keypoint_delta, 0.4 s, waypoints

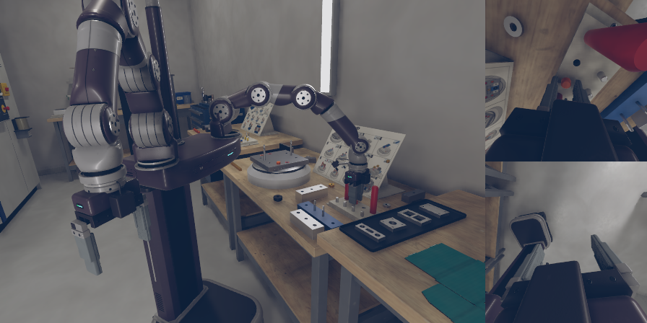R -238 282 417, 0 100 0, -50 0 -86, 94. L 419 495 980, 0 100 0, -80 1 -61, 32. Base. Camera 537, -2 30 95, 100 6 0

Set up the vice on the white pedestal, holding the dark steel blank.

R500500500500500500500500500 L499505500501500500501500500 B500500500
